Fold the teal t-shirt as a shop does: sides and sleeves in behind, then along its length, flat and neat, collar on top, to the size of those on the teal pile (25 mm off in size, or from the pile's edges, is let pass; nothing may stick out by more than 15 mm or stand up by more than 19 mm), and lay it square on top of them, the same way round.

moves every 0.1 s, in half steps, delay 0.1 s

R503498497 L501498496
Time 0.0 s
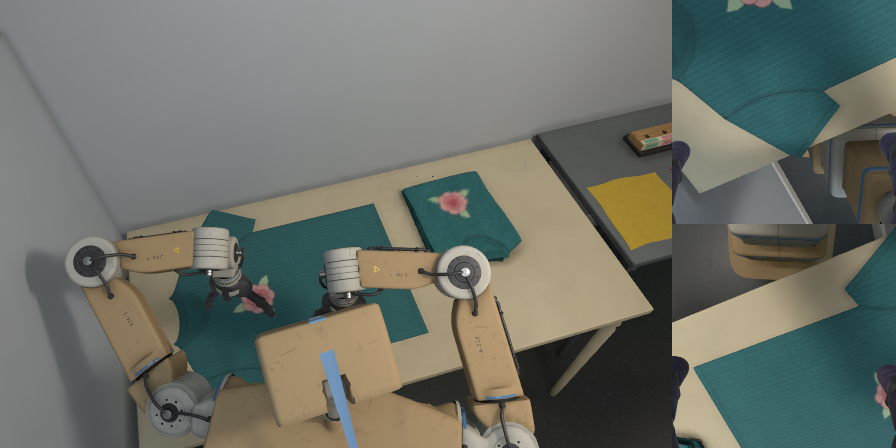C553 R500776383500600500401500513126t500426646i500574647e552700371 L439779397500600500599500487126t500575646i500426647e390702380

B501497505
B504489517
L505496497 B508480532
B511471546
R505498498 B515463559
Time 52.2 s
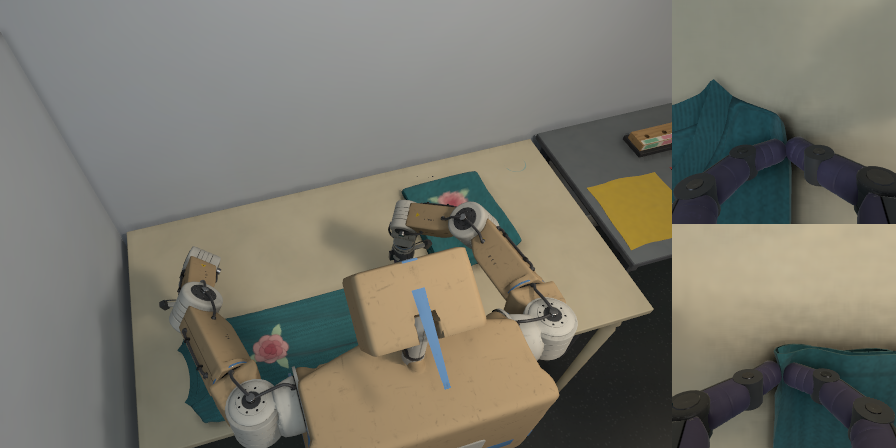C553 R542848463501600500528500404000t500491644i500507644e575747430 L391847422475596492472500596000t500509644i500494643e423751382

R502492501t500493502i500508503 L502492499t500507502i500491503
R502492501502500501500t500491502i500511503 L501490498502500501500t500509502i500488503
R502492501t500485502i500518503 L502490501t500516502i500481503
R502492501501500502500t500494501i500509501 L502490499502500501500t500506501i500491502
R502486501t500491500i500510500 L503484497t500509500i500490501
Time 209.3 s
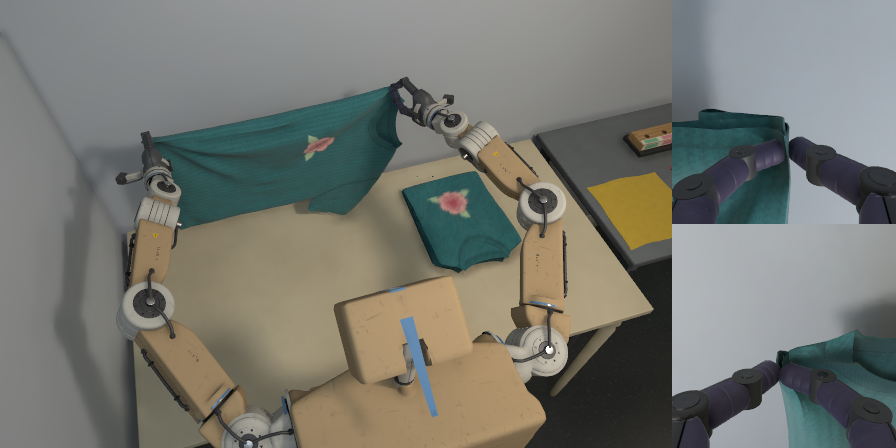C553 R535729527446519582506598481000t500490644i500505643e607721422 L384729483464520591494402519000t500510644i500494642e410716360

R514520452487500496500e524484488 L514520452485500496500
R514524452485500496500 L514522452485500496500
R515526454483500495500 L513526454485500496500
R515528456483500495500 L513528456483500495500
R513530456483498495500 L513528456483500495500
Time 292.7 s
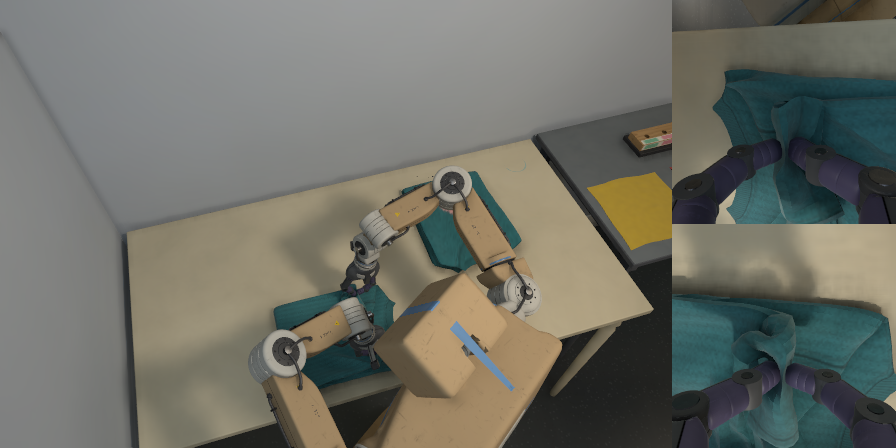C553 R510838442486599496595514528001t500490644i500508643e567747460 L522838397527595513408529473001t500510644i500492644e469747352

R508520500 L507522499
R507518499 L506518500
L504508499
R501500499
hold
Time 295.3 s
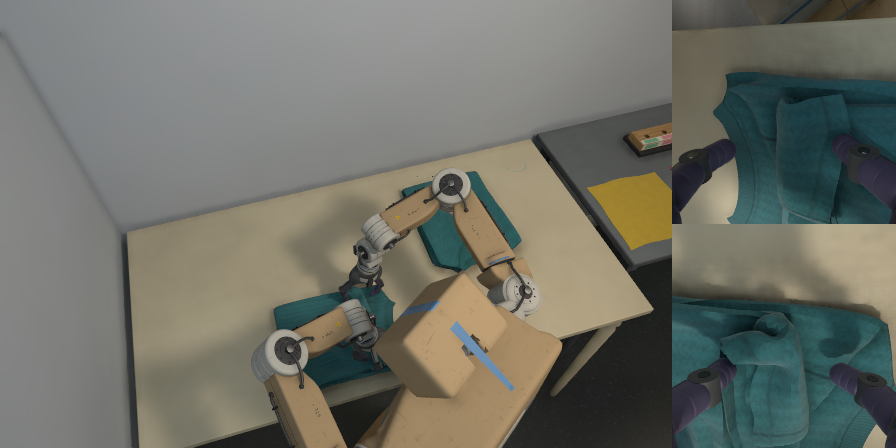C553 R511842442486599496595514528067t500458646i500541647e567750461 L524840398527595513408530473067t500542646i500458647e469748353

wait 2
R500496497500500497500 L499496499
R496494496500500494500 L494494497500500503500
R490492495502500493500 L488492495501500504500
R489492494503500492500 L486494494500500506500
R489494494505500490500 L488496495498500507500
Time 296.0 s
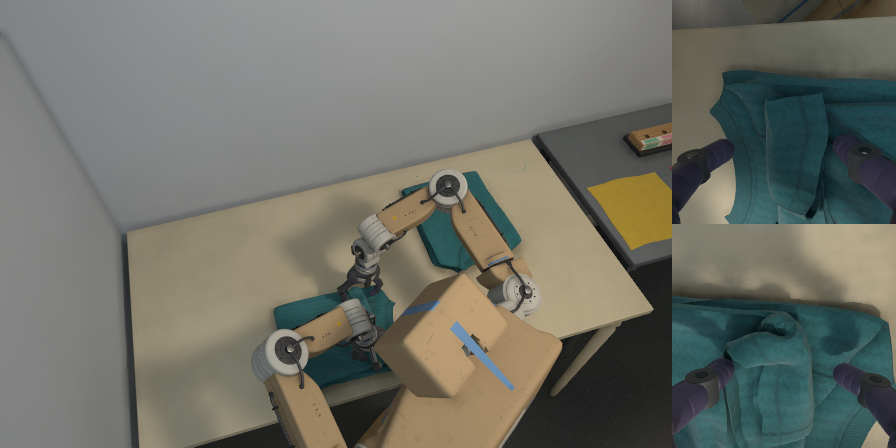C553 R509841442490599497596510528068t500458646i500542647e562749458 L522840397525596513408528473068t500542646i500458647e469747353

R489494494503500489500 L488502495
R489496494503500489500 L486506496498500504500
R489498494503500489500 L489508497498500504500e507496502
R489500494503500489500 L496506498e508498503
R489502494503500489500 L504504502501500499500
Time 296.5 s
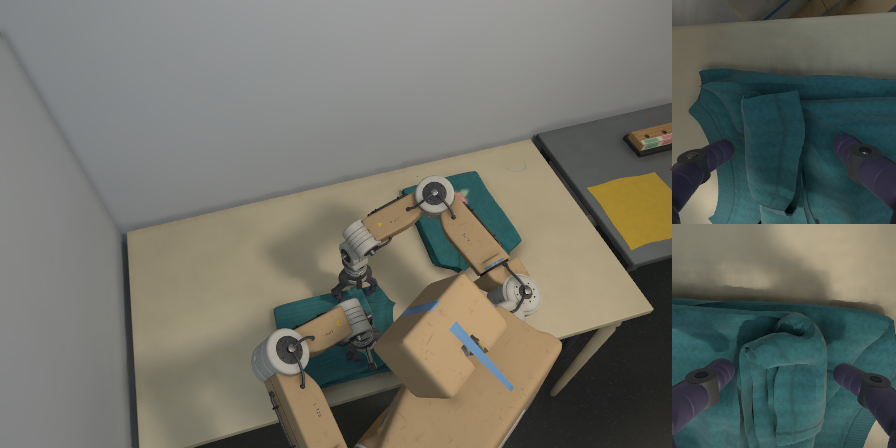C553 R507841441501600500596499528068t500458646i500542647e553748452 L518841397521597511407523473068t500542646i500458647e471746353

R489502491505500490500 L513502502502500496500t500499500i500502500
R493502493505500490500 L517500501502500493500t500495499i500507499
R497504494503500489500 L518498502503500492500t500498500i500503500
R510504499503500489500 L518496502505500493500t500494499i500508499
R520502501503500492500i500499500 L518496502503498494500t500499500i500501500
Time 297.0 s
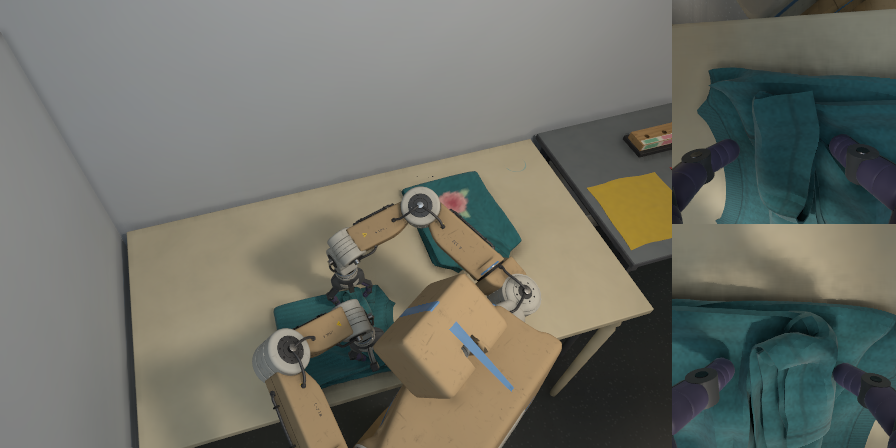C553 R505843440511599503595489528068t500457646i500542647e546749445 L522842398526596513408529473061t500539646i500462646e470749354

R527500503 L518496502503498494500i500499500
R528498504t500501500i500498500 L518496502505500493500t500500501i500499501
R528498504t500505500i500493500 L518496502503500492500t500499500
R525498504t500501500i500499500 L517498504503500492500t500499500
R527498506t500501500 L518498502505500493500t500494499i500509499
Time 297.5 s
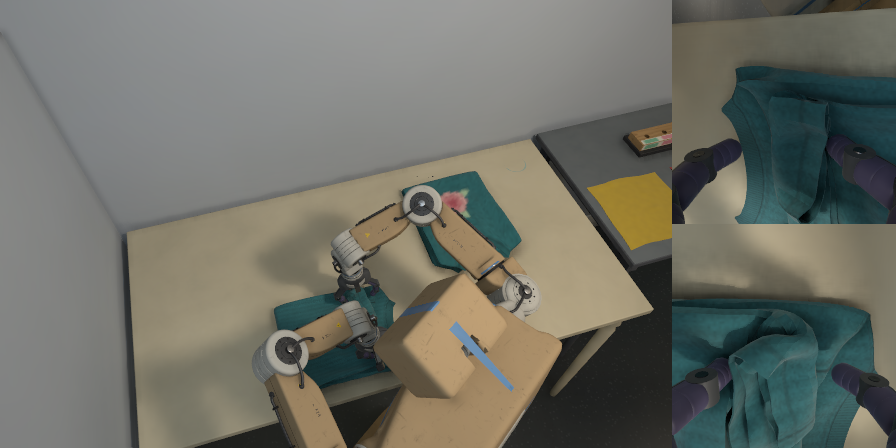C553 R512843441513599504595486528062t500460646i500538647e550749449 L527842400532594516410535474058t500537646i500463647e469751354

R527496506i500502500 L520498501503500494500t500496500i500504500
R528496504 L521498503503500494500t500491499i500513498
R527498503i500499500 L520498504503500494500t500497500i500501500
R525498504t500504500i500493500 L518498502503498494500t500495499i500508498
R527496506t500501500i500499500 L518498502503498494500t500501501i500499501
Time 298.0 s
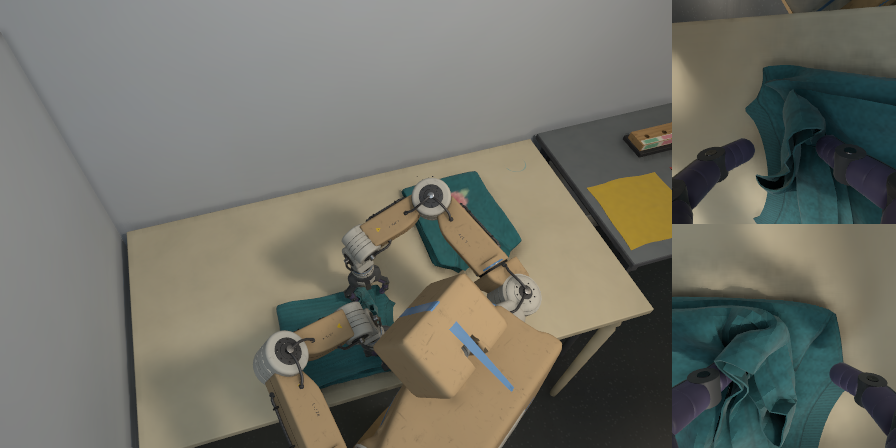C553 R519843443513599504595487528064t500459646i500539647e556748454 L532842401536591519412540475041t500530645i500472646e469754355

R529496506t500506499i500493499e519490510 L517496501503500494500t500497500i500505500
R527498506t500501500i500502500e517496509 L514496501t500501501i500497501
R517498501t500501500e507502505 L507496499503500497500
Lt500501500
hold
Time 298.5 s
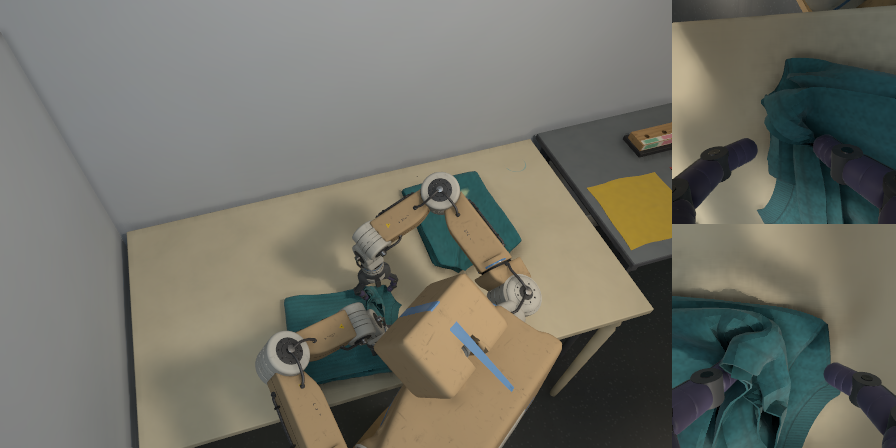C553 R524843445513599504595486528059t500461646i500537647e560747456 L536841402540589521414544475040t500529646i500472646e469755355

L500498497
hold
hold
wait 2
R506492500i500499500 L501494501t500499500i500501500
R511486501t500501500 L501492504t500497499i500505499
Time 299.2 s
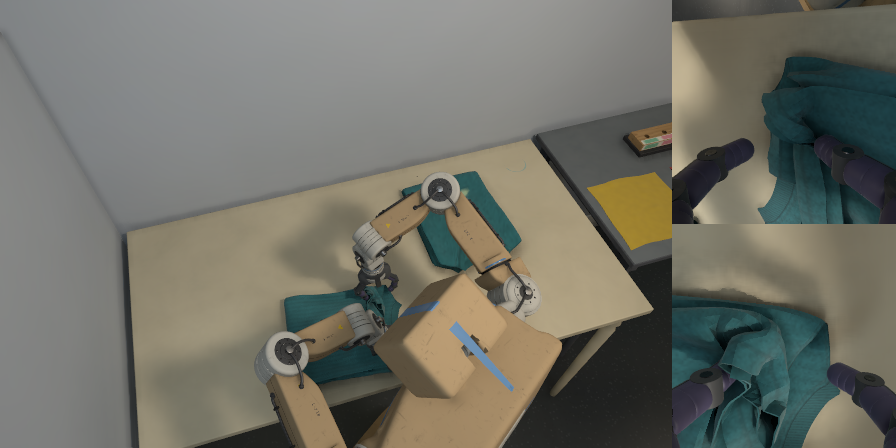C553 R525843445513599504595486528060t500461646i500538647e560747456 L536841403540589521414544475041t500529646i500472646e470755355

R515486502t500505499i500493499 L503492506500500497500t500498500i500502500
R518492502t500503500i500498500 L503492506t500494499i500509498
R518494502t500506499i500492499 L501492507501500499500t500499501i500501501
R520494504t500500501i500500501 L502494509503500497500t500495499i500508498
R521496503t500500501i500501500 L502494509503498497500t500501501i500498501
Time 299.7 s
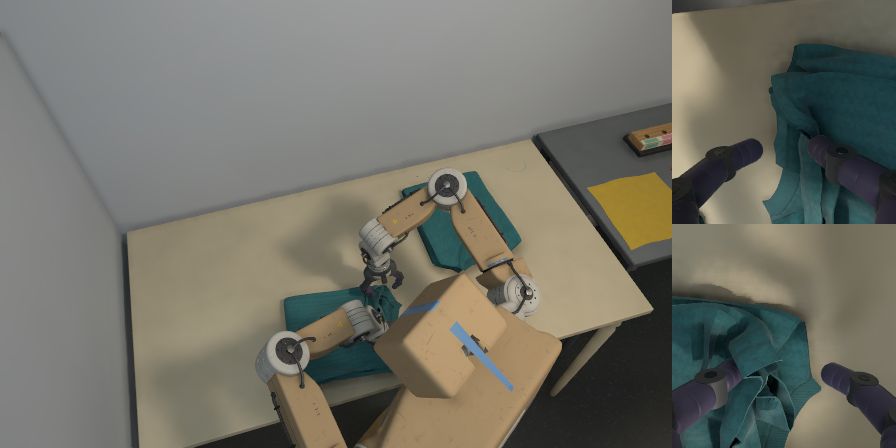C553 R529841447513599504595486528049t500466645i500532646e565745458 L536840405542588522415546476030t500524646i500478646e470755355

R522496504t500500501i500502501 L501494507t500500501
R524496503t500501500i500501500 L501490507t500501501
R524496503i500499500 L501488504
R524498503t500501500i500499500 L500486503
R524498505 L499484501
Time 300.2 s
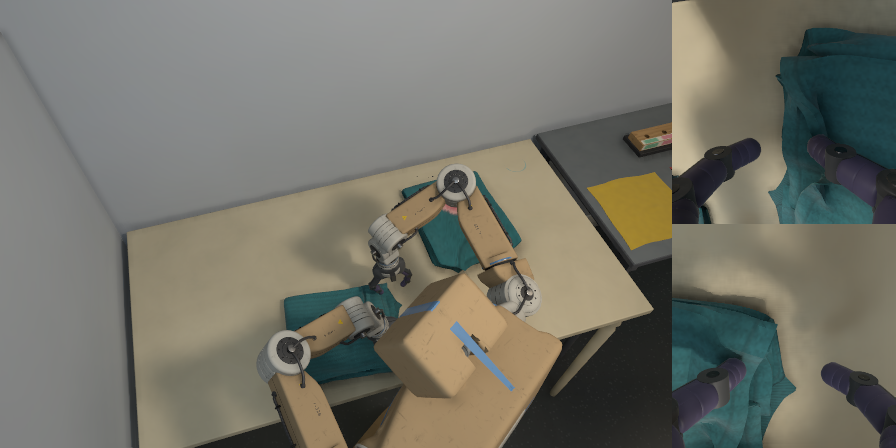C553 R536841448513599504595486528051t500466646i500533647e570745461 L537838407542588522415547475032t500524646i500476646e470754356

R524498505t500505499i500494499 L499484499
R524498503t500501500i500499500 L500484497t500501500
R521496503t500501500 L500484497
R518492502 L499484496500500503500i500499501
R515484502 L499486496
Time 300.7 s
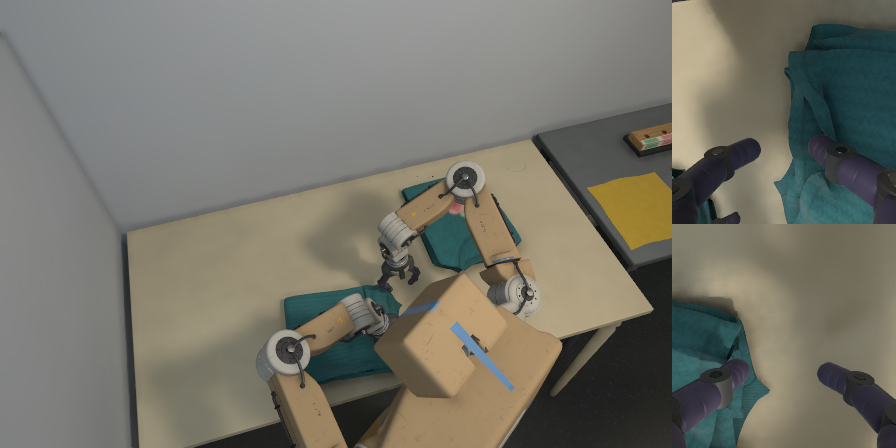C553 R541841450513599504595486528047t500468646i500531647e576745463 L536834408541588522415546475033t500525646i500476646e470752355

R514478501 L499486496t500501500i500499500
R507476499500500500500 L496486496499502501500
R503476497 L496484496i500499500
R500478497500500503500 L497486494i500499500e502486496
R497476497 L496486496t500501500
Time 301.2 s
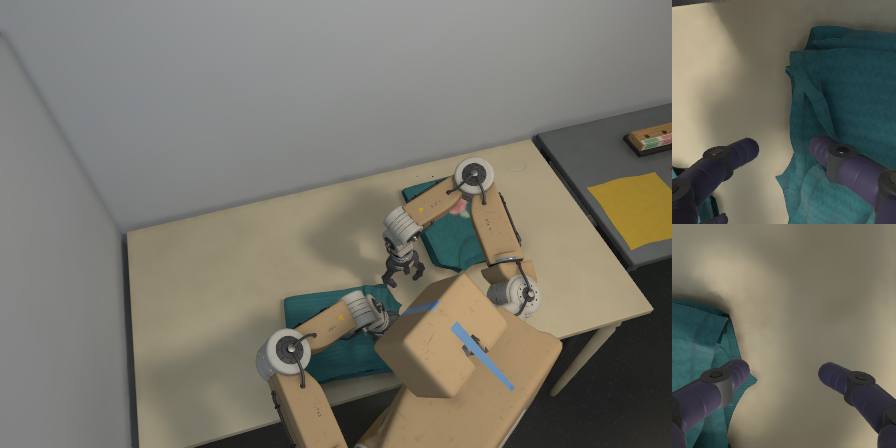C553 R543835451512599504595487528047t500468646i500532647e580742463 L535831407540589521414545475035t500526646i500475647e471749354

R496476496499500501500 L496486493499500501500
R496476496499500501500 L496486493i500499500
R496478496500500503500e503484494 L495488494
R496480496 L495488494
R496486496
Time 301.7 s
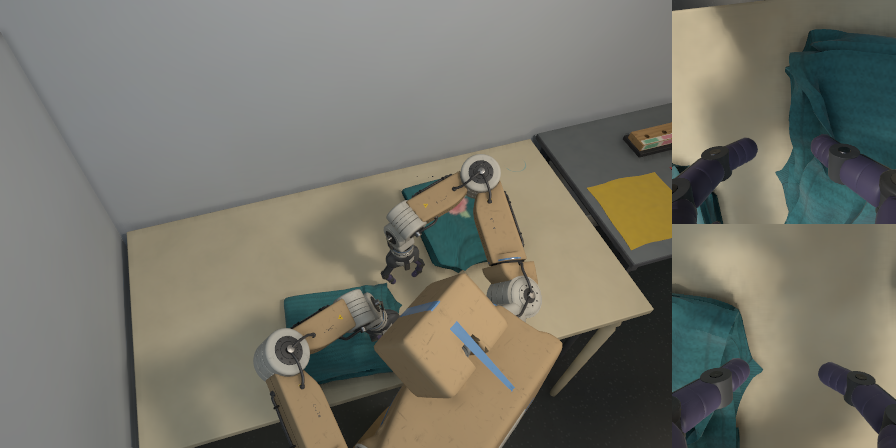C553 R542830450510599503595490528047t500468646i500532647e582738461 L534828406540589521414544475037t500527646i500474647e470746353

hold
hold
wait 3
L499498496
hold
hold
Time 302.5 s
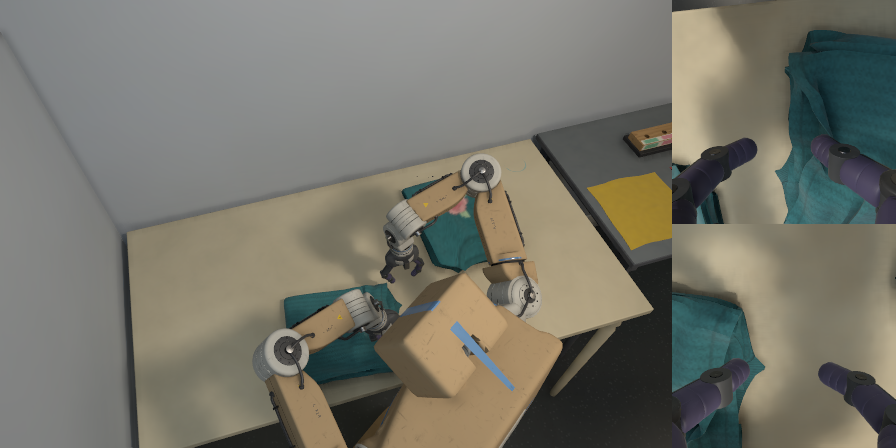C553 R542830450510599503595490528047t500468646i500532647e582738461 L534828406540589521414544475037t500527646i500474647e470746353

hold
R503492497499504501500 L489490491498504504500
R504486496500506503500i500499500 L479484486497508506500t500501500i500499500
R506480495500508503500 L471480483496510504500
R506478495500510503500t500501500e517486495 L467478481494510505500t500501500
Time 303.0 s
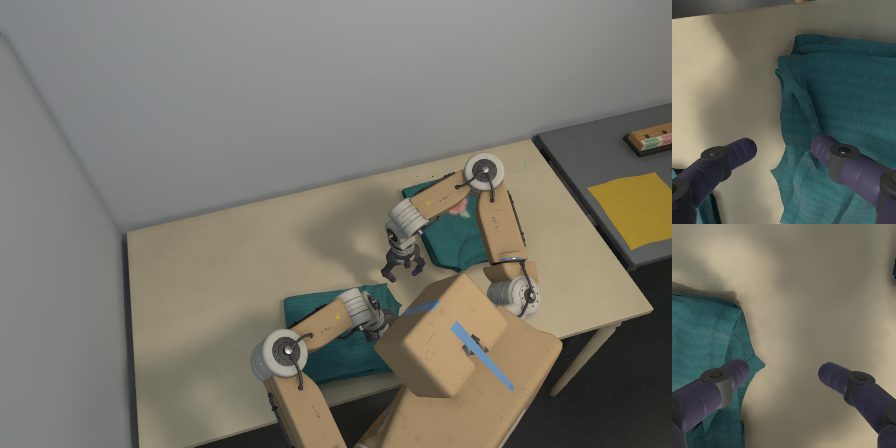C553 R543827450508600502597491524047t500468646i500531647e584737461 L530825404538591517412541478038t500528646i500473647e469743351

R509478495501510504500e520486495 L461476478494512508500i500499500
R510476493500512506500i500498500e523492498 L457474477492514510500t500501500i500499500
R507474493498512504500i500499500 L453476475492516510500i500499500
R507474493498514504500t500501500 L448478472492518510500t500502500i500498500
R506474492500516506500 L442478469494520511500i500499500
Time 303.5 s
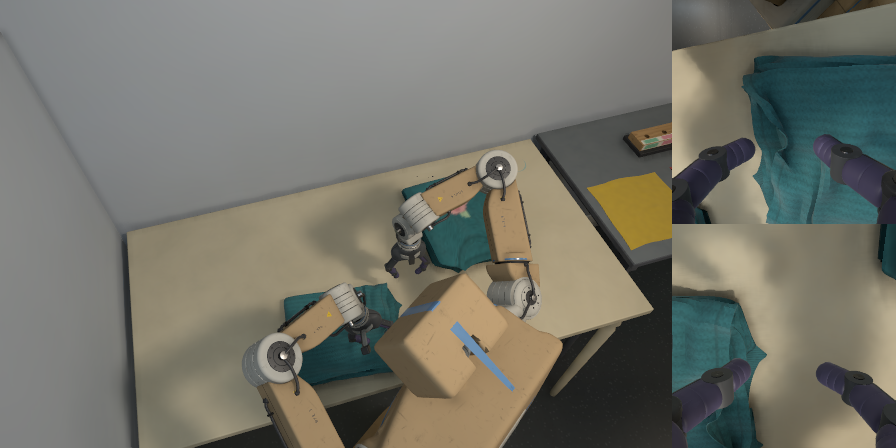C553 R545822449504600501599496513044t500469646i500530647e591734461 L517820397532594506406533488041t500529646i500472647e467736346

R505476490500516506500i500498500 L441480470497522511500
R503480492500516506500t500501500i500499500 L438484467498526510500
R503482492498518504500e516488494 L434484463501530510500
R502482490497520503500e511480488 L431484462504532510500
R498482489496520501500 L430486461505532509500
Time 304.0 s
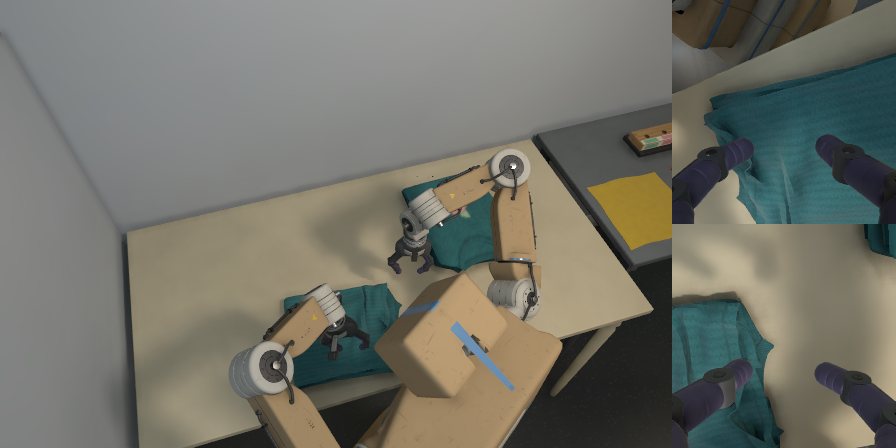C553 R545817447500600499600500496042t500470646i500529647e596731459 L500816389524597500404524513042t500530646i500471647e463728337

R495484488497518500500 L428486459502534509500e491472463
R495484488497518500500 L430486461502534509500e496472466
R492484488499520501500 L430486461504532510500e495474464
R491486487497520503500 L430488461504532510500e493478466
R488488487496518501500 L430490461504532510500e495482467
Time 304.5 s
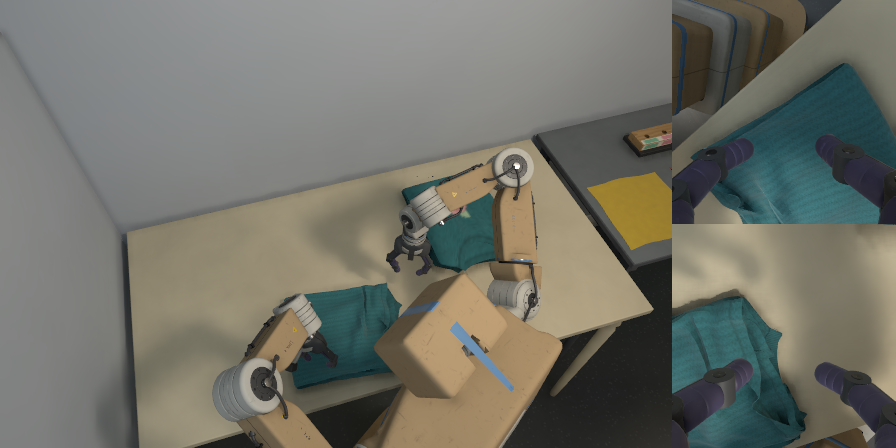C553 R543813444498600497598501478042t500470646i500529647e596730458 L480812378516599497411515543042t500530646i500471647e460721326

R486488488497518500500 L431492462504532510500e496484469
R485488486497518500500 L434492463504530510500e496486469
R485490486497518500500 L437492463504528507500e489492470
R485492486499518501500 L438492464504526507500e479504471
R484492488499516501500 L441494467502526509500e473512473
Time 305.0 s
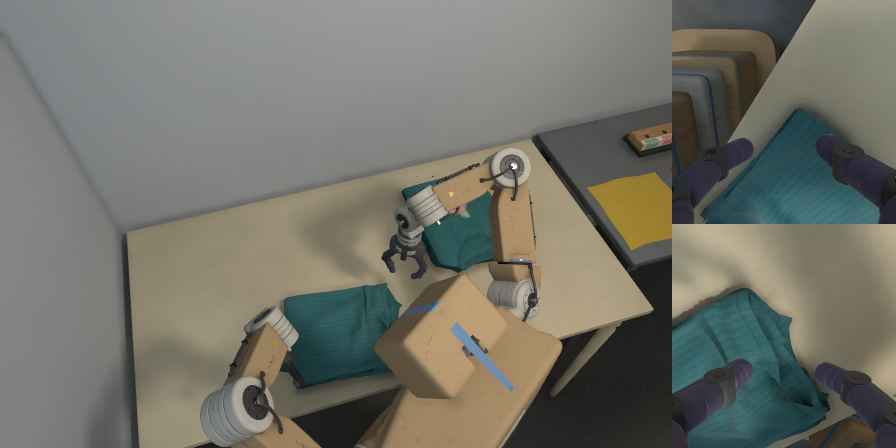C553 R539811442497600495592501462042t500470646i500529647e593729457 L462811369508600498425507566042t500530646i500471647e456718316

R484494488499514501500 L448496469502524509500e474514477
R484494488499512501500 L450496472502522509500e477514478
R485496489499510501500 L457498474503520506500e478514479
R486496491497510500500 L462498475503518506500e481514482
R489496491497510500500 L466496480503516506500e487510485
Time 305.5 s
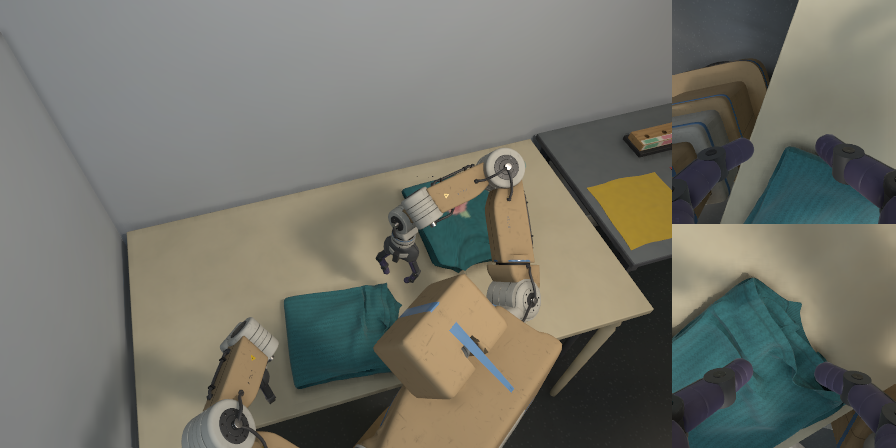C553 R535810439496600493587500451042t500470646i500529647e590728457 L448810362502600500440501580042t500530646i500471647e450722308

R490498492499508501500 L471496483501512504500e488510489
L485496489500506503500
hold
hold
hold
